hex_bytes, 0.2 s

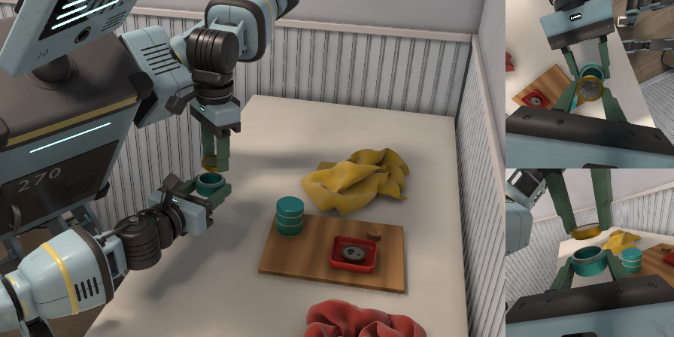R -75 584 931, 53 0 85, 85 -1 -53, 55. L -66 524 932, 0 100 0, -50 0 86, 47. Base. Camera 719, 0 50 86, 100 -1 0

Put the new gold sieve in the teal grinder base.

80080080080080080098F83C82883D800800800AA2800800800
